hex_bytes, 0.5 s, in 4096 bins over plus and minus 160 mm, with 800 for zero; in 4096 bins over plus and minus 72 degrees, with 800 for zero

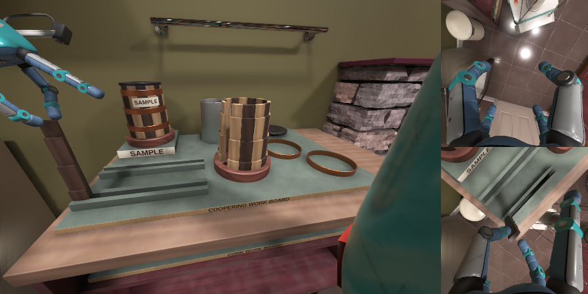R -279 58 233, 25 97 5, 18 0 -98, 21, tips 0 -17 123, 92 0 113, 0 17 123, -90 0 114. L -420 -26 -187, 0 100 1, 96 0 -28, 102, tips 0 58 123, 58 0 123, 0 -58 123, -58 0 123. Base. Head -46 26. Camera 255, 0 43 90, 100 0 0

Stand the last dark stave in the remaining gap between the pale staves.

7D98108B77ED800809F8180087380481C8007ED8007918017E08007E9800800800800800800305800800800800800800800800800800800800800800800800800
